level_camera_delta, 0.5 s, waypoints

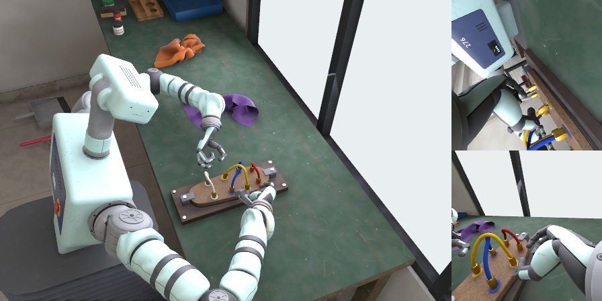R 84 1008 767, -43 56 71, 86 0 51, 14, tips 14 21 90, 14 58 92, 6 36 62. L -27 1007 858, 56 42 -71, 79 0 61, 15, tips 14 -20 90, 14 -59 92, 5 -36 62. Base. Camera 1084, 0 74 67, 100 0 0

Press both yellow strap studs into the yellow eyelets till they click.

R500501500499500499501t501500500i500500500m500500500 L523508479511500509485t502486496i503514495m500500498 B500500500
